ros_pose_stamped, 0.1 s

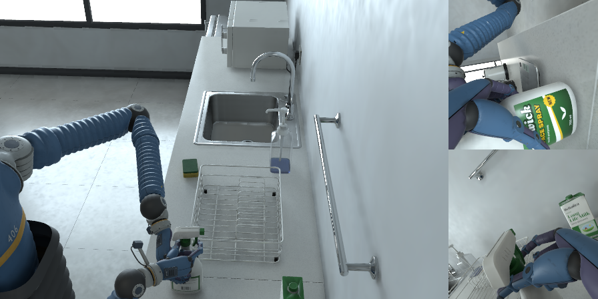R 600 76 205, 14 97 -21, 99 -14 1, 29, tips 19 10 146, 20 74 142, 6 34 73, -9 33 64. L 598 74 79, 74 -19 -65, 25 97 0, 58, tips 16 -3 146, 22 -78 143, 6 -75 142, -11 -72 138. Camera 782 -985 1309, -5 82 -58, 100 6 0
right_pose: {position: {x: 0.6002, y: 0.0759, z: 0.2053}, orientation: {x: -0.585, y: -0.514, z: -0.478, w: 0.407}}
right_gripper: {position: 0.0291}
right_thumb: {thumb_x: 0.0193, thumb_y: 0.0102, thumb_z: 0.1464}
right_index: {index_x: 0.0205, index_y: 0.0742, index_z: 0.1419}
right_middle: {middle_x: 0.0063, middle_y: 0.0344, middle_z: 0.0732}
right_ring: {ring_x: -0.0086, ring_y: 0.0325, ring_z: 0.0635}
left_pose: {position: {x: 0.5976, y: 0.0739, z: 0.0794}, orientation: {x: 0.113, y: 0.900, z: -0.053, w: 0.417}}
left_gripper: {position: 0.0580}
left_thumb: {thumb_x: 0.0155, thumb_y: -0.0033, thumb_z: 0.1457}
left_index: {index_x: 0.0221, index_y: -0.0777, index_z: 0.1425}
left_middle: {middle_x: 0.0059, middle_y: -0.0748, middle_z: 0.1425}
left_ring: {ring_x: -0.0106, ring_y: -0.0724, ring_z: 0.1381}

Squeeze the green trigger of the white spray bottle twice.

right_pose: {position: {x: 0.6014, y: 0.0771, z: 0.2099}, orientation: {x: -0.577, y: -0.517, z: -0.483, w: 0.407}}
right_gripper: {position: 0.0109}
right_thumb: {thumb_x: 0.0155, thumb_y: 0.0511, thumb_z: 0.1438}
right_index: {index_x: 0.0194, index_y: 0.0336, index_z: 0.1251}
right_middle: {middle_x: 0.0073, middle_y: 0.0344, middle_z: 0.0692}
right_ring: {ring_x: -0.0086, ring_y: 0.0336, ring_z: 0.0605}
left_pose: {position: {x: 0.5942, y: 0.0725, z: 0.0789}, orientation: {x: 0.117, y: 0.900, z: -0.055, w: 0.417}}
left_gripper: {position: 0.0432}
left_thumb: {thumb_x: 0.0164, thumb_y: -0.0386, thumb_z: 0.1463}
left_index: {index_x: 0.0206, index_y: -0.0518, index_z: 0.1354}
left_middle: {middle_x: 0.0061, middle_y: -0.0602, middle_z: 0.1372}
left_ring: {ring_x: -0.0099, ring_y: -0.0655, ring_z: 0.1361}
